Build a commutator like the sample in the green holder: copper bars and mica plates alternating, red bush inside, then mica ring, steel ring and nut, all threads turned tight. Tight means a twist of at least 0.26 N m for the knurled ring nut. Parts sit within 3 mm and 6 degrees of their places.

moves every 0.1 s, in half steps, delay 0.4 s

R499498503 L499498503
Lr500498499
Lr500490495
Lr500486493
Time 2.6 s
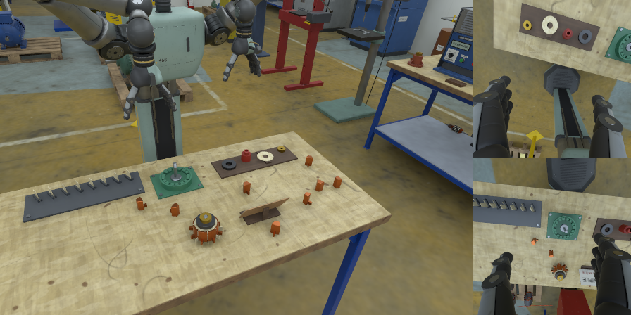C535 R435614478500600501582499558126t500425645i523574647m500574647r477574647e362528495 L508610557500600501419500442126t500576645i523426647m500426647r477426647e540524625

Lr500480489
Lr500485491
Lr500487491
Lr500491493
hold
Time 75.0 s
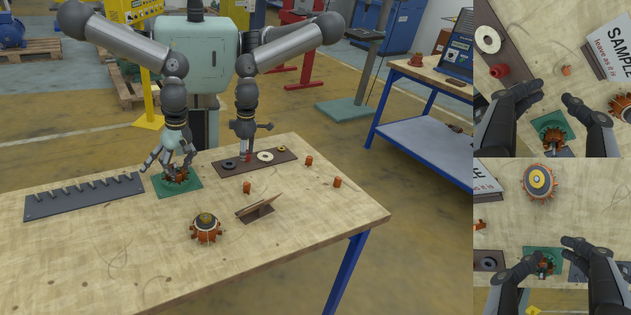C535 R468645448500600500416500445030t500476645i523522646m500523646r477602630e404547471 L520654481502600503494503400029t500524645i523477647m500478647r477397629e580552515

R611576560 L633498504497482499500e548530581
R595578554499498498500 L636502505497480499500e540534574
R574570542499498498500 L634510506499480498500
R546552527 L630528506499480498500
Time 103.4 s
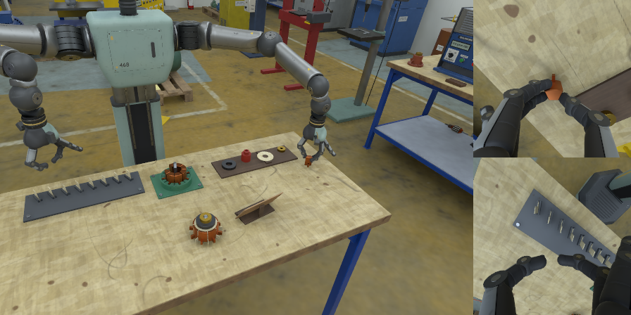C535 R359652449500600500540500592015t500483629i523602629m500515630r477601631e295562480 L584680521500600500402500520018t500520645i523492647m500485646r477401633e535583573

L491470500500502500500t500491497i500505498m500508497r500506504
L473450495500510500500t500491497i500505498m500509497r500506504
L452430488500518500500t500490496m500510496r500507504
L424414481498526501500t500489496i500505498m500512496r500507504
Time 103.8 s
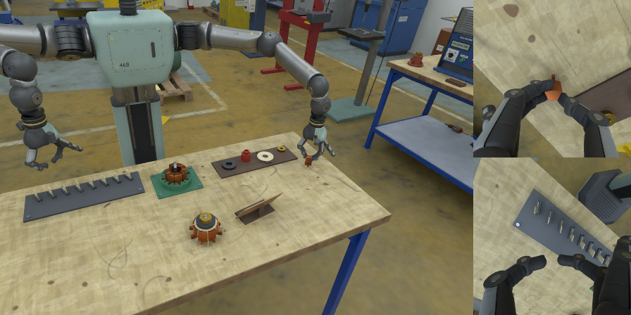C535 R359652449500600500540500592015t500483629i523601631m500515630r477601631e295562480 L584680521500600500402500520014t500517644i523494645m500486646r477404635e535583573

L398410474498536501500t500488495i500506498m500513495
L381418469500542500500t500487494i500507497m500514494r500505503e495450518
L370434465500546500500m500515494r500505502e489444501
L362454462498550501500t500486494e489460487
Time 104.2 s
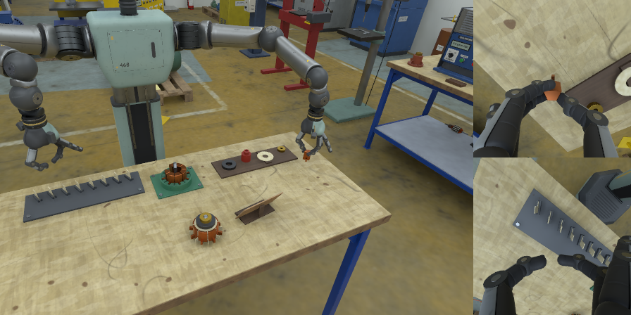C535 R359652449500600500540500592015t500483629i523601631m500515630r477601631e295562480 L576669519500600500404500529013t500516644i523496645m500485646r477413641e537575580

L365476463498548501500i500505498m500516494e488472475
L365490465498548501500r500502501e484470461
L367496464501548502500e480472450
L365498465499548503500e478482442
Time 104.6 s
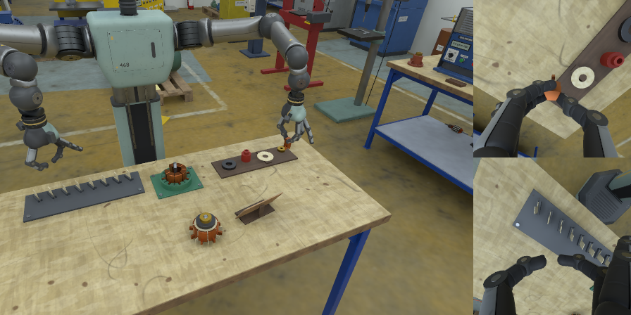C535 R359652450500600500540500592015t500483629i523601631m500515630r477601631e295562480 L550653512501600498419501558012t500515643i523498644m500485646r477419644e536565583

L363498464498550501500e474484437
L365498465498548501500e468486429
L365498465498548501500e461486423
L365498463498548501500e454486418
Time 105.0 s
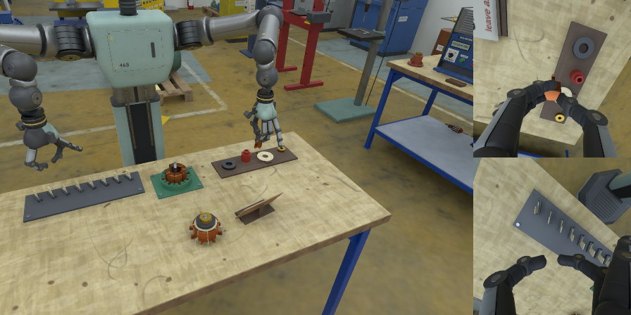C535 R359652449500600500540500592015t500483629i523601631m500515630r477601631e295562480 L522651504500600498445502583012t500515643i523498644m500485646r477422645e532559574

L367498464497548499500t500487495i500504499m500517493e447486419
L365498465497550499500e438488417
L366498467497548499500e430490419
L376498469498544501500e429492426
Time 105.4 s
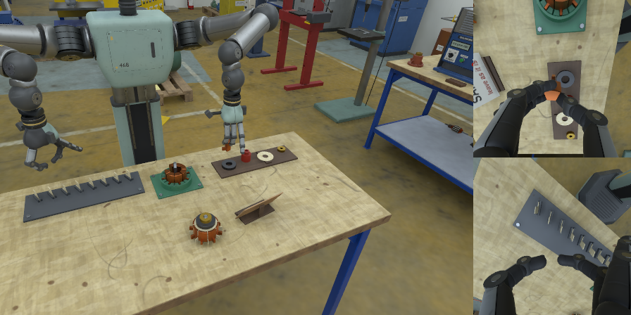C535 R359652449500600500540500592015t500483629i523601631m500515630r477601631e295562480 L493651495499600497479503598012t500515643i523498644m500485646r477422645e523556558

L389498473498540501500e431494436
L416502478496532500500e443500452
L445508487497522499500e459506466
L471520494498512501500e478514477
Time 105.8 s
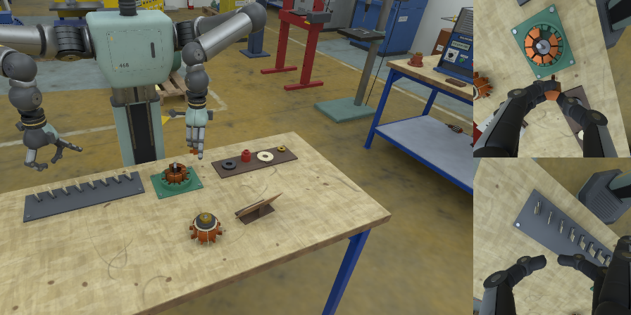C535 R359652449500600500540500592015t500483629i523601631m500515630r477601631e295562480 L464651487499600496515504599012t500515644i523498645m500485646r477422645e508553540

L489528501e493520486
L499534503e497522488
L501530502
L501518502
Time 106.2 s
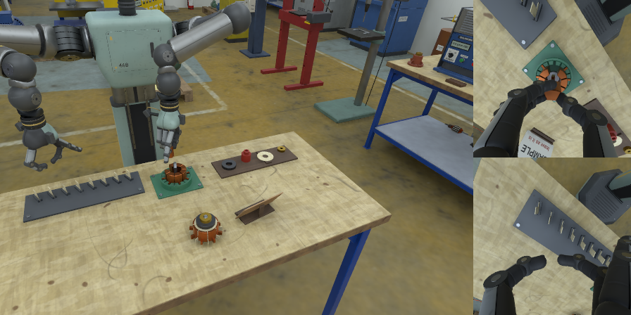C535 R359652449500600500540500592015t500483629i523601631m500515630r477601631e295562480 L447653482499600495536505593012t500515644i523498645m500485646r477422645e499554532

L501508502
hold
Lt500487494i500503498
hold
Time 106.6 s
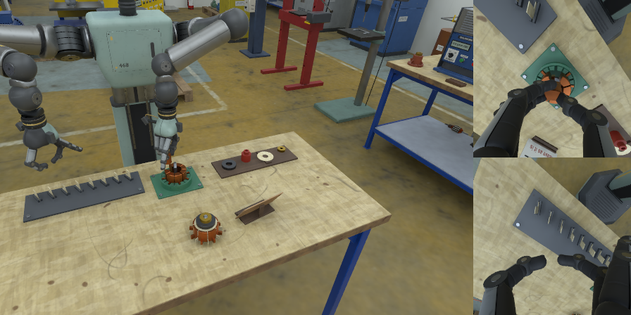C535 R359652449500600500540500592015t500483629i523601631m500515630r477601631e295562480 L446660482498600495536506593012t500515644i523498645m500485646r477422645e499557530

hold
hold
hold
L503498505
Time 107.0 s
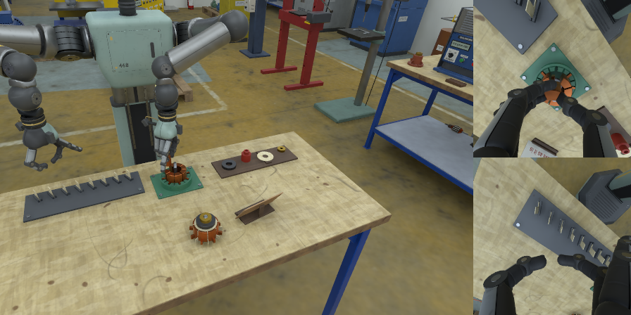C535 R359652449500600500540500592015t500483629i523601631m500515630r477601631e295562480 L446661482498600494536506593012t500515644i523498645m500485646r477422645e499558530

Li500502499m500518492
L504498505
hold
hold
hold
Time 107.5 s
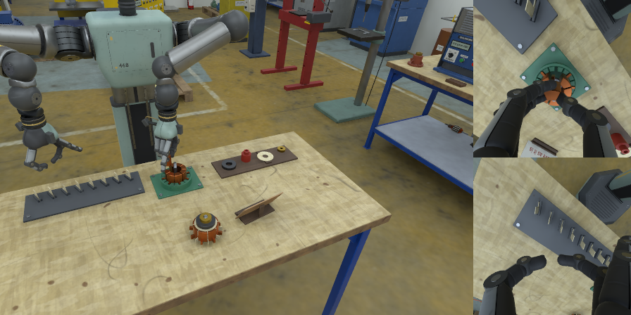C535 R359652449500600500540500592015t500483629i523601631m500515630r477601631e295562480 L447661482498600494536506593012t500515644i523497645m500485646r477422645e499558530

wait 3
L498498505501500502500
L495500507502502504500
L495506509
L495512509499500503500i500502500
L498520505499500503500
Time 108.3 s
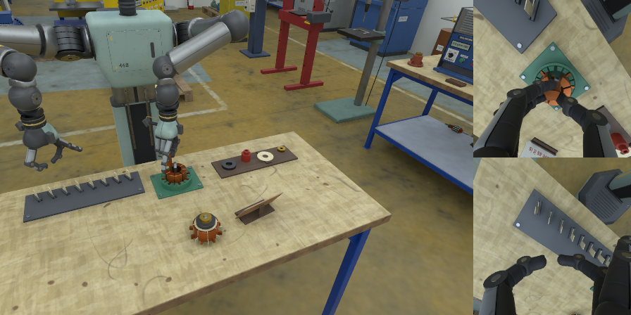C535 R359652449500600500540500592015t500483629i523601631m500515630r477601631e295562480 L447661482498600495536506593012t500515644i523497645m500485646r477422645e499558530

L501524502
L501526502
L499522503
L500516504
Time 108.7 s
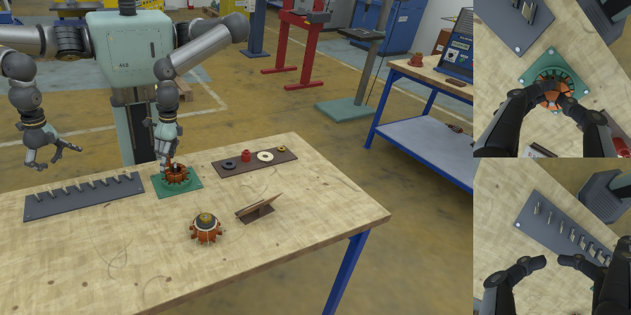C535 R359652449500600500540500592015t500483629i523601631m500515630r477601631e295562480 L446663483496600495537506593012t500515644i523497645m500485646r477422645e500559530

L502512504
hold
Lm500519491
hold
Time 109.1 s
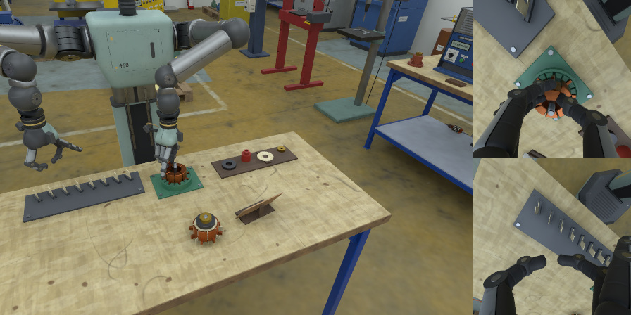C535 R359652449500600500540500592015t500483629i523601631m500515630r477601631e295562480 L445669483496600495537506593012t500515644i523497645m500485646r477422645e500564529

hold
L499500503t500493497i500501499m500510496
Lt500499500i500499500m500500501
L502500504t500501500m500499500
R502496504 Li500499500
R508486507 Lt500501500i500499500m500500499
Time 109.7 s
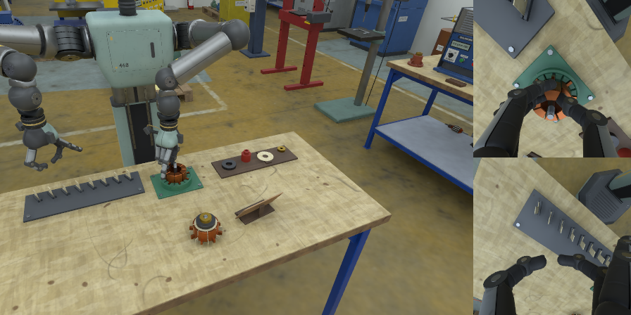C535 R359652449500600500540500592015t500483629i523601631m500515630r477601631e295562480 L446670483496600495537506593012t500515644i523497645m500485646r477422645e500565528

R517478512500502500500 L502494504t500502500i500498500m500500499
R535478526500506500500 L502480504t500506500i500494500m500497499r500498499
R558486541498510501500 L502462504t500510501i500487501m500493500r500487493e496472506
R584498555498514501500 L502436504t500508501i500484501m500494500r500484491
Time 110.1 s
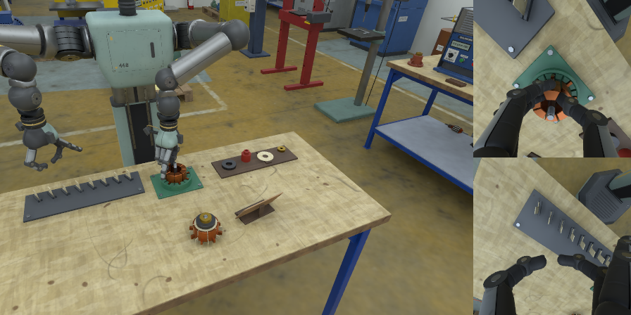C535 R359652449500600500540500592015t500483629i523601631m500515630r477601631e295562480 L446670483496600495537506593016t500516644i523496646m500482647r477422645e500565528

R604514568500516500500e586476458 L507414505t500504501m500497501r500482488
R612534575500518500500e606484453 L525412515r500487491
R614554574500518500500e623502452 L545424525502500499500m500501500r500491493
R609572569499516498500e627524454 L572446539504498498500r500495496
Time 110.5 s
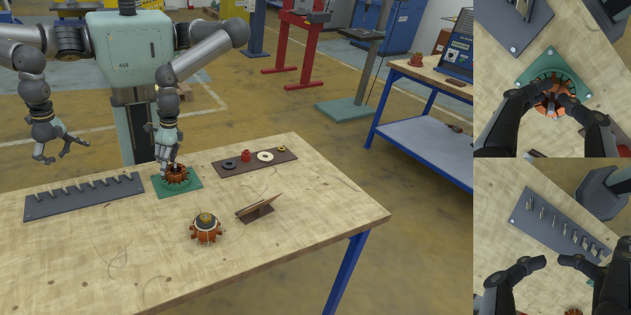C535 R368649456500600500545500589015t500483629i523601631m500515630r477601631e303558476 L446665483496600495537506593026t500522644i523488646m500479646r477416642e500559530

R599580563499516498500e624540462 L593468550i500499500r500498498
R576570552499512498500e601540475 L610486558503498496500r500497497
R554556538499508498500 L620496564503498496500r500497497
R527532520 L623500565503498496500
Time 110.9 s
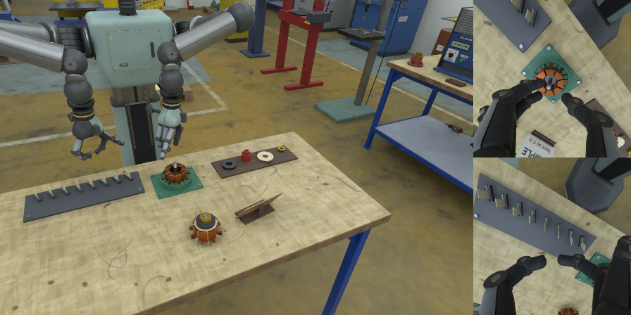C535 R392658471499600500556501583015t500483629i523601631m500515630r477601631e329558466 L453647487496600495537506593030t500524645i523478646m500477647r477399631e507550541

R511514508501502497500 L620506564503498496500e554512589
R501504502 L615512560505498496500e545514585
L605520556505498496500e538524573
L587526547e528526558
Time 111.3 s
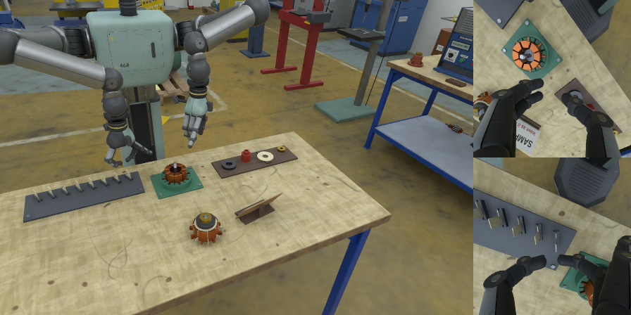C535 R407672481499600500563501578015t500483629i523601631m500515630r477601631e346565463 L477645500497600497535504593029t500524645i523478647m500478646r477400631e523550561

L565524533501498497500
L536516520501498497500
L514508511
hold
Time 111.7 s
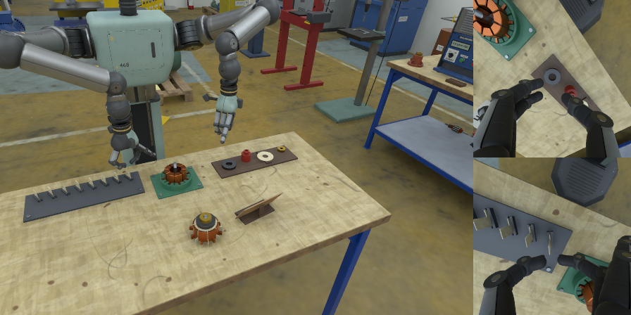C535 R408673481500600500564500577015t500483629i523601631m500515630r477601631e346566462 L501649513499600499534501594029t500524645i523478647m500478646r477400631e531555578

L498498501
hold
hold
hold
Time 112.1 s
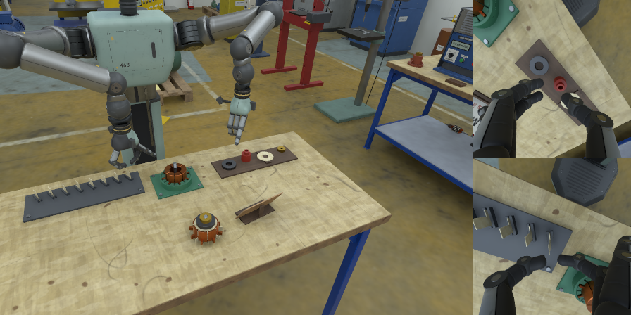C535 R408673481500600500563500577015t500483629i523601631m500515630r477601631e346566462 L509652516500600500533500594029t500524645i523478647m500478646r477400631e533557582

hold
L496498500
L495498498
R496498502 L496498500
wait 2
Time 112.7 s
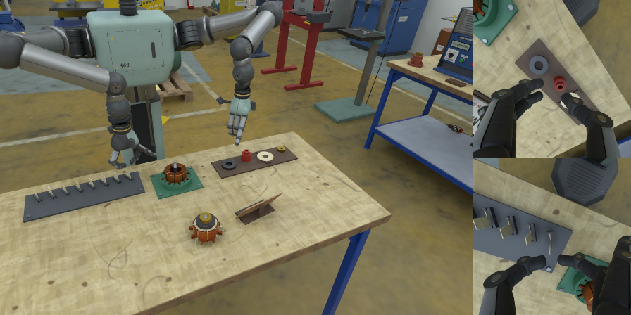C535 R408673481500600500563500577015t500483629i523601631m500515630r477601631e346566462 L509652516500600500533500594029t500524645i523478647m500478646r477400631e533557582

R498500501
Lt500502501i500496501m500497501
Lt500515504i500483503m500485504
Lt500530505i500455501m500467504
Lt500543501i500432487m500456500
Lt500539496i500439480m500463496
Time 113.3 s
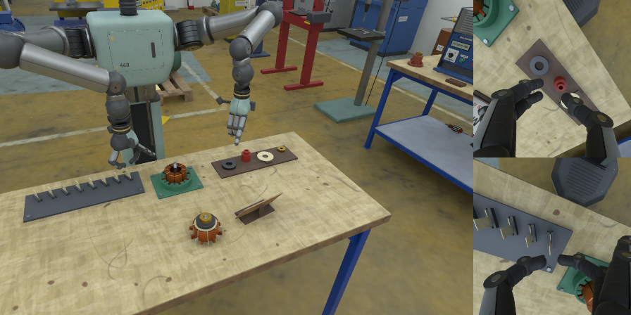C535 R408673481500600500563500577015t500483629i523601631m500515630r477601631e346566462 L508652516500600500533500594029t500524645i523478647m500478646r477400631e533557581

Lt500527494
Lt500515495i500484489
Lt500507498i500493495
hold
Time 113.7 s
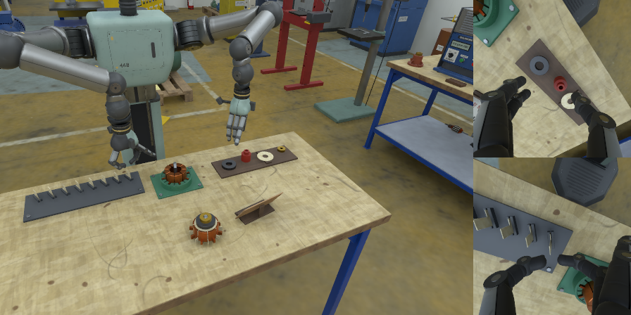C535 R408673481500600500563500577015t500483629i523601631m500515630r477601631e346566462 L508652516500600500533500594097t500555650i523424645m500441651r477400631e533557581

L499500503t500497500m500501500r500498498
R496502500500502500500 L510508506t500490500m500505500
R494506501 L522522509t500489500m500508500
R496514500500502500500 L537546513t500490499m500510499
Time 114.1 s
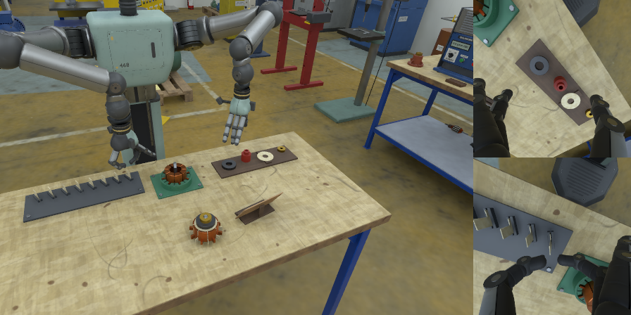C535 R408673481500600500563500577015t500483629i523601631m500515630r477601631e346566462 L508652516500600500533500594126t500575645i523398629m500427647r477400631e533557581

R498520501 L544564517t500492499m500511499r500497497
R498522501 L530568512t500493500m500511500e508530498
R496522502t500502500m500498500r500502498 L512562506t500494500m500511500e506530488
R496520502t500505500m500495500 L501540502t500495500m500511500
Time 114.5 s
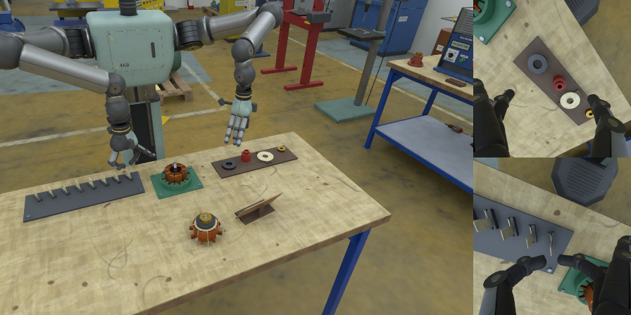C535 R407674481500600500564500577015t500483629i523601631m500515630r477601631e346567462 L512656517500600500533500594115t500565646i523397629m500434647r477401632e534561583

R498514501 L496522502t500494500m500511500
Rt500505500m500495500 L496508502t500493500m500511495
Rt500504500m500495500 Lt500492499m500512490
Rt500504500m500495500 Lt500492499m500511486
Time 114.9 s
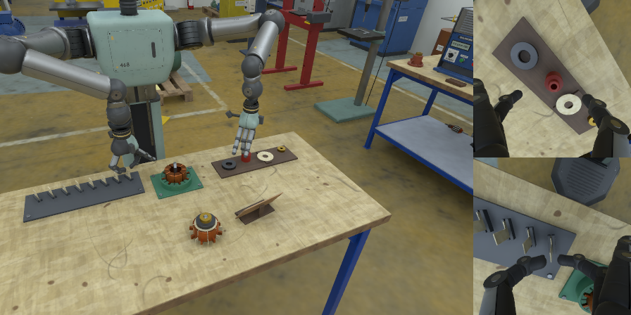C535 R407680481500600500565500576014t500483629i523601631m500515630r477600631e347570461 L518670519500600500533500594093t500558645i523397629m500447646r477401632e536567583

Rt500504500m500495500 Lt500491496m500510488
Rt500504500m500496500 Lt500491493m500510493
Rt500500499m500499499 Lt500491491m500504498
Rt500501498i500499500m500496497r500501499 Lt500491488m500503500
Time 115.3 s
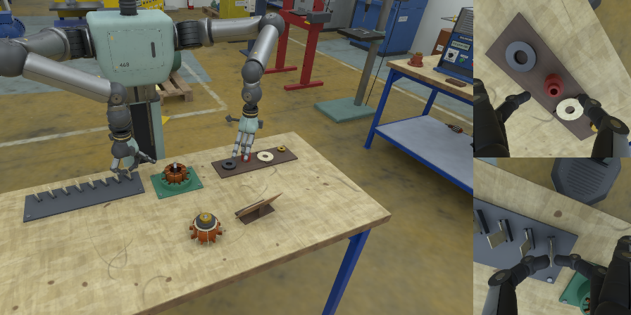C535 R407681481500600500565500576002t500488629i523601631m500509631r477600632e347571461 L517672519500600500533500594071t500551645i523397629m500463640r477401632e536568583

Rt500502497i500496504m500494496r500497503 Lt500491490m500503500
Ri500493506r500494505 Lt500491493
Rt500504498i500493505r500493505 Lt500492497
Ri500494505r500493505 Lt500503504i500501501m500504499r500497497
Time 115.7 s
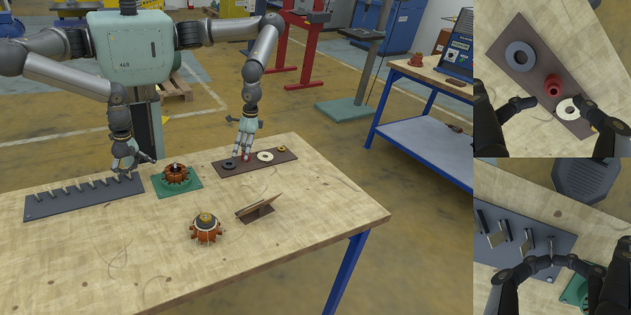C535 R407681481500600500565500576000t500490630i523601631m500507631r477600632e347571461 L517672519500600500533500594050t500539638i523397629m500472631r477401632e536568583

Ri500495504 Lt500505503i500500499m500501500r500496497
Rt500503498i500494504r500494504 Lt500502500
Ri500497502 Lt500498497i500499499m500499500
Lt500497498
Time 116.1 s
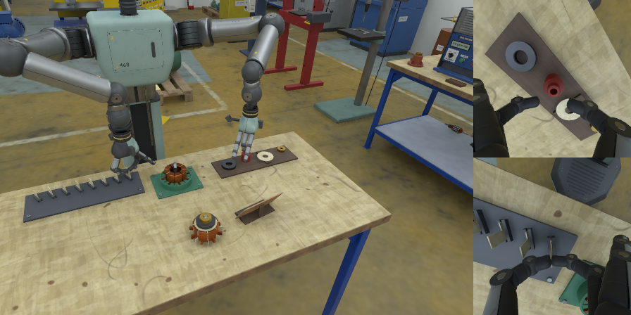C535 R407681481500600500565500576000t500490629i523593637m500506630r477593637e347571461 L518672519500600500533500594037t500529628i523397629m500475631r477401632e536568583

Lt500498499i500497497
Lt500496500
Lt500497499i500499499m500503499r500501501
Lt500498500i500497497m500499500r500500499
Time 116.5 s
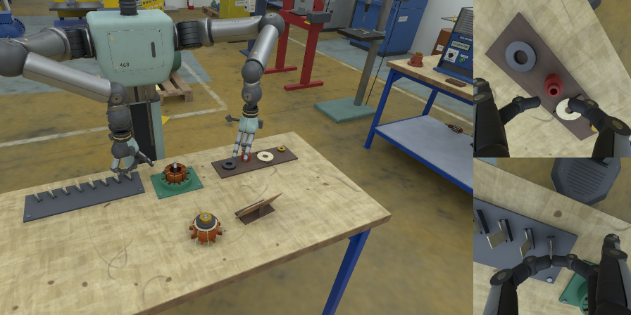C535 R407681481500600500565500576000t500491629i523586642m500506630r477587641e347571461 L518672519500600500533500594038t500531629i523400631m500475630r477398629e536568583

Lt500498500i500497498r500500499
Li500496496m500499501r500499499
hold
Li500498498
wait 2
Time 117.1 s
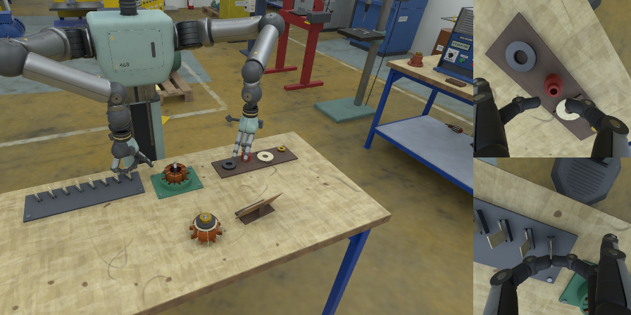C535 R407681481500600500565500576000t500491629i523586642m500506630r477586642e347571461 L518672519500600500533500594035t500528629i523400631m500475630r477398629e536568583

R498490501
R498478501
R501456502500502500500
R506436504498508501500
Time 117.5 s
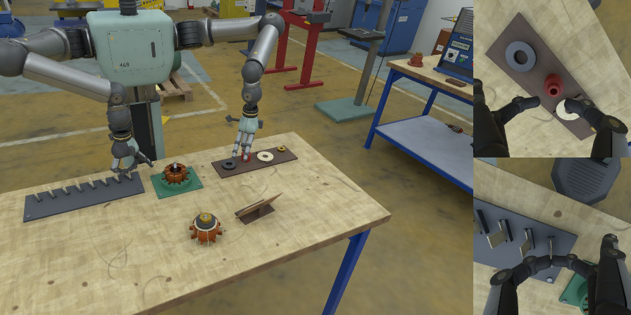C535 R407681481500600500565500576000t500491629i523586642m500506630r477586642e347571461 L518672519500600500533500594034t500527629i523397629m500475631r477397629e536568583

R522422505498524501500e512450512
R546414507500544500500
R573418509500568500500e558448519
R594430510500586500500e583450524
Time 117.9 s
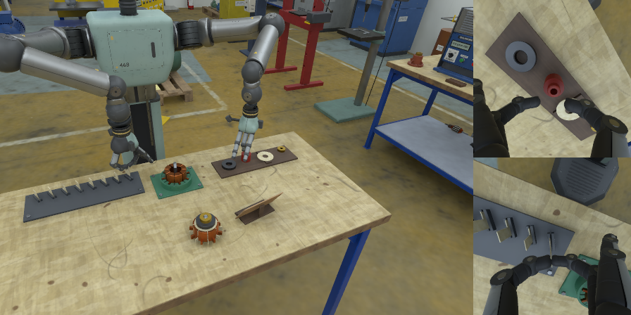C535 R408672481500600500566500575000t500491628i523586642m500506630r477586642e346565462 L517672519500600500533500594034t500527629i523397629m500475631r477397629e536568583

R608450512500600500500e597468526
R613470514500606500500e604480532
R612486515497606499500e604500532
R602494513497598499500e595520527
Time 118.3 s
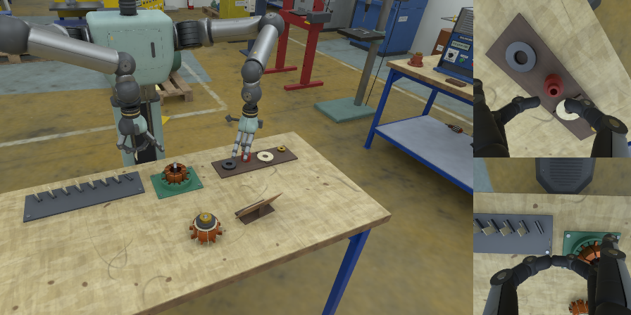C535 R420657483499600500590501544000t500491628i523586642m500506630r477586642e353557465 L517672519500600500533500594034t500527629i523397629m500475631r477397629e536568583

R583502511499582498500e578530522
R562508508499562498500
R536520505497538499500
R517534503497520499500
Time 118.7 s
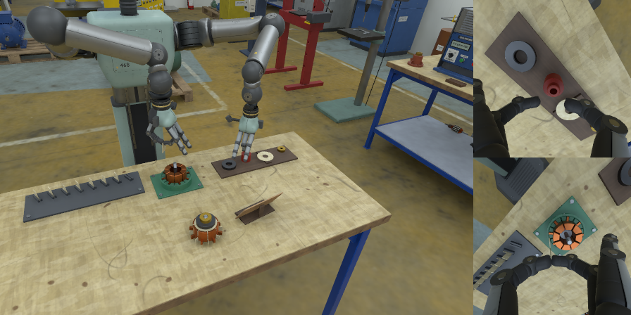C535 R448651486498600501592502460000t500491628i523586642m500506630r477586642e380553473 L518672519500600500533500594034t500527629i523397629m500475631r477397629e536568583

R503548501
R498550501
R496538500
R496522502
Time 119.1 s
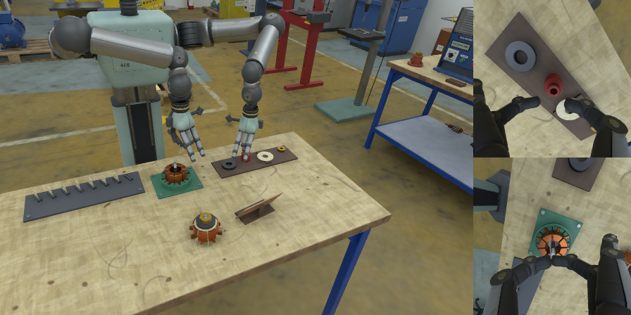C535 R457656487498600501574502433000t500491628i523586642m500506630r477586642e389559476 L518672519500600500533500594034t500527629i523397629m500475631r477397629e536568583

R496508502
R496502502
hold
hold
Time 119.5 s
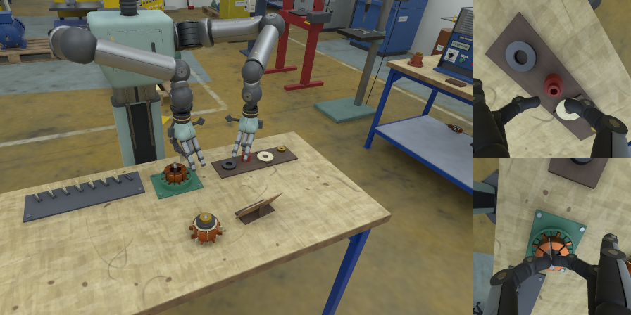C535 R458664487498600501574502432000t500491628i523586642m500506630r477586642e391565475 L518672519500600500533500594034t500527629i523397629m500475631r477397629e536568583

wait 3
R496498500498500496500
R496498500495500494500
R494500501494500492500
R494502501494500492500
R494506501496500495500t500502499m500494496r500499500
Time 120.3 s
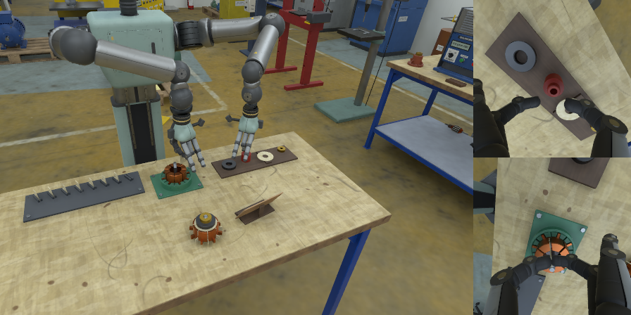C535 R457665487499600500574501432000t500491628i523586642m500506630r477586642e390565475 L518672519500600500533500594034t500527629i523397629m500475631r477397629e536568583

R496512502e503502501
R498520501r500498501
R498524501r500496502
R496526502
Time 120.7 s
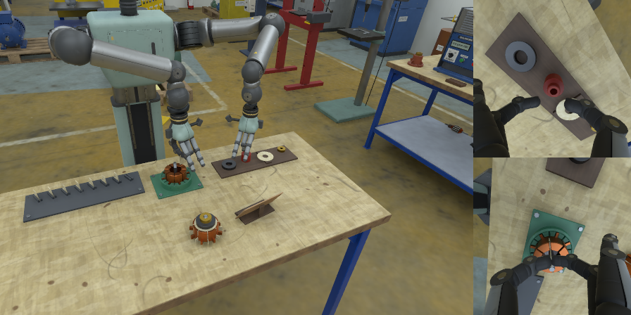C535 R457665487504600496574494432000t500491628i523586642m500506630r477586642e387565473 L517672519500600500533500594034t500527629i523397629m500475631r477397629e536568583

R496524500
R497520499
R498514501t500503499r500498501
hold
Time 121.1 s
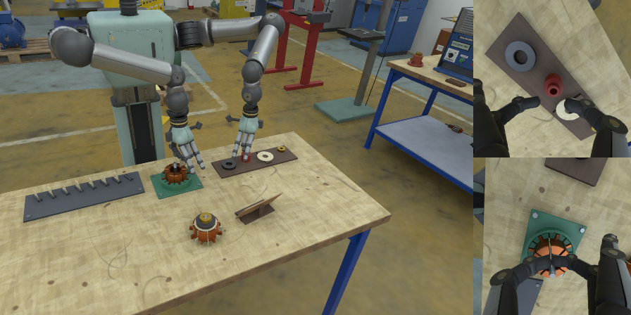C535 R457670487504600496573494432000t500490629i523586642m500505630r477583643e389568473 L518672519500600500533500594034t500527629i523397629m500475631r477397629e536568583

hold
R496498502
hold
hold
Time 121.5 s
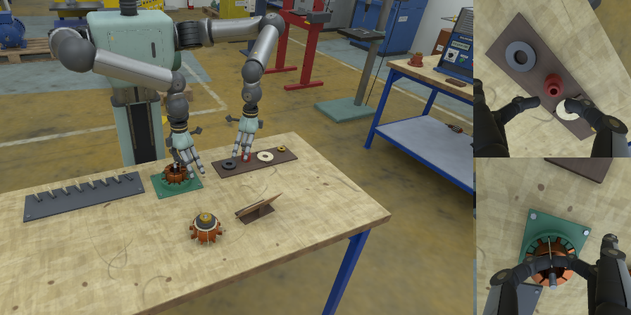C535 R457674486504600496573494432000t500490629i523586642m500505630r477581644e389570473 L518672519500600500533500594034t500527629i523397629m500475631r477397629e536568583

R498500501t500502499m500496498r500499500
Rt500501499i500501500m500498499
Rt500499500m500501500r500501500
Rr500501500
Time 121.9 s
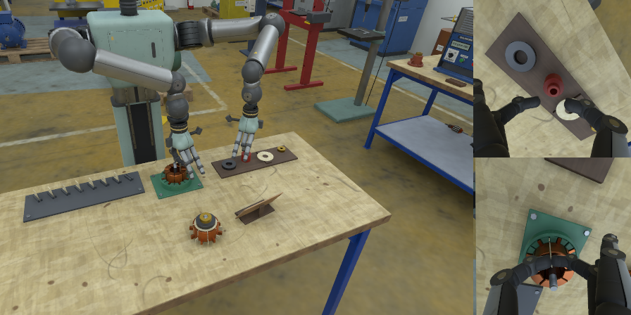C535 R457674486504600496573494432000t500491629i523586642m500505630r477580645e389570473 L518672519500600500533500594034t500527629i523397629m500475631r477397629e536568583

Rt500499500
R496496502t500499500m500501500
R496480502t500496500i500501500m500504500r500501499
R496462502t500492501i500506496m500509500r500508495
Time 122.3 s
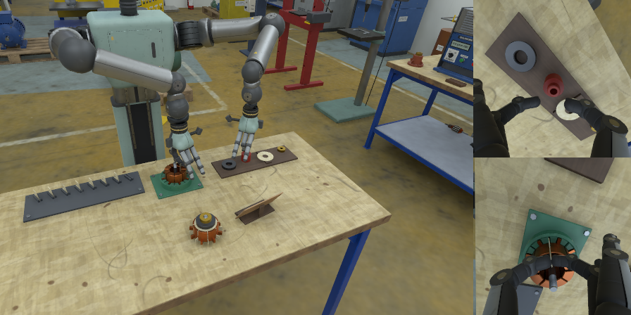C535 R457674486504600496573494432000t500490629i523586642m500506630r477580645e389570473 L518672519500600500533500594034t500527629i523397629m500475631r477397629e536568583

R494438501500496500500t500494500i500510493m500508500r500513492
R484422499500490500500i500510493m500505500r500514492e479446503
R462428496501474502500i500507495r500513491
R438444492500454504500i500504497r500510492
